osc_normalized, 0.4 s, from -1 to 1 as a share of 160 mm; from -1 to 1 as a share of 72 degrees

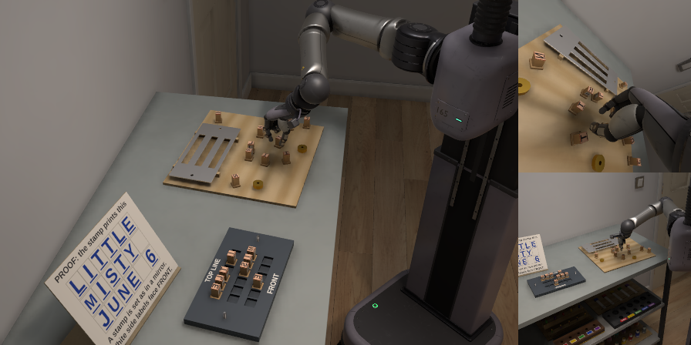R 353 -333 73, -1 -1 -100, 23 -97 0, 10, tips 13 23 104, 13 56 105, 6 36 62, -8 34 56. Base. Camera 1205 611 935, -51 -61 -61, -77 64 0

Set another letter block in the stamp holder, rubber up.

[-0.029, -0.018, 0.005, 0.004, -0.006, 0.000, 0.72, 0.000, 0.000, 0.000, 0.000, 0.000, 0.000, 0.000, 0.000, 0.000, 0.000, 0.000, 0.000, -0.309, -0.255, 0.000]
